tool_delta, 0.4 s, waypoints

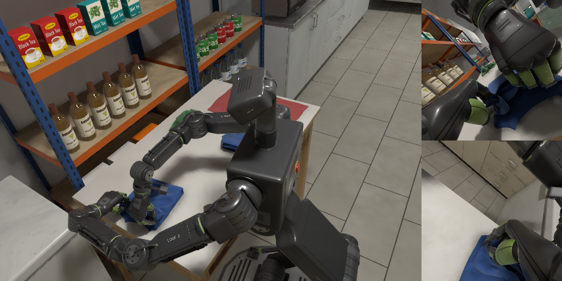R -323 1012 772, 20 94 28, -54 34 -77, 0, tips 17 46 121, 26 56 126, 5 54 125, -12 49 121, -28 50 109. L -442 1012 835, 20 90 39, -44 44 -78, 0, tips 17 -46 121, 21 -62 126, 4 -59 126, -12 -53 122, -28 -55 110. Base. Camera 1872, -6 64 77, 100 10 0

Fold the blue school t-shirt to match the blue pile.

R500502500499500500500t501519490i493483492m500493496r499503500l500503500 L499502499499500500500t502482490i499518492m500508496r500498500l500498500 B500500501
